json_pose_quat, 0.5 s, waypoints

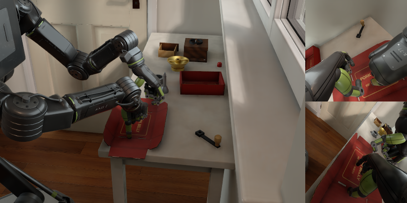R 490 30 15, 1 0 -100, -5 100 0, 46, tips 13 5 123, 15 89 124, 6 44 74, -10 40 66, -22 39 59. L 521 113 62, -18 -19 -97, -98 -5 19, 27, tips 17 -18 106, 16 -76 107, 6 -43 74, -10 -40 66, -21 -39 60. Base. Camera 720 -895 663, -14 85 -50, 99 17 0
{"right": {"position": [0.490, 0.030, 0.015], "rotation": [0.006, -0.023, 1.000, 0.001], "gripper": 0.046, "thumb": [0.013, 0.005, 0.123], "index": [0.015, 0.089, 0.124], "middle": [0.006, 0.044, 0.074], "ring": [-0.010, 0.040, 0.066], "little": [-0.022, 0.039, 0.059]}, "left": {"position": [0.521, 0.113, 0.062], "rotation": [0.129, 0.723, -0.679, -0.001], "gripper": 0.027, "thumb": [0.017, -0.018, 0.106], "index": [0.016, -0.076, 0.107], "middle": [0.006, -0.043, 0.074], "ring": [-0.010, -0.040, 0.066], "little": [-0.021, -0.039, 0.060]}, "base": [0.000, 0.000, 0.000]}

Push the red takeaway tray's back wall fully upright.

{"right": {"position": [0.489, 0.029, -0.001], "rotation": [0.005, -0.022, 1.000, -0.015], "gripper": 0.052, "thumb": [0.011, 0.003, 0.123], "index": [0.014, 0.096, 0.123], "little": [-0.021, 0.039, 0.059]}, "left": {"position": [0.531, 0.114, 0.063], "rotation": [0.143, 0.723, -0.675, -0.020], "thumb": [0.016, -0.017, 0.106]}}
